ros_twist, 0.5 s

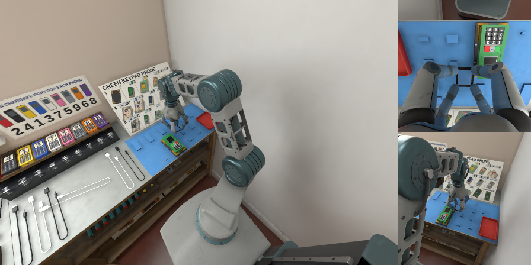R 537 -91 71, 1 0 -100, 59 81 0, 44, tips 0 -32 157, 32 0 157, 0 31 157, -31 0 158. Base. Camera 4 119 666, 54 -37 -76, -57 -82 0

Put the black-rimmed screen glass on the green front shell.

twist: {linear: {x: -0.059, y: 0.097, z: -0.016}, angular: {x: 0.00, y: 0.01, z: 0.01}}
gripper: {position: 0.029}
thumb: {thumb_x: 0.000, thumb_y: 0.000, thumb_z: 0.000}
index: {index_x: 0.000, index_y: 0.000, index_z: 0.000}
middle: {middle_x: 0.000, middle_y: 0.000, middle_z: 0.000}
ring: {ring_x: 0.000, ring_y: 0.000, ring_z: 0.000}
cmd_vel: {linear: {x: 0.000, y: 0.000}, angular: {z: 0.000}}
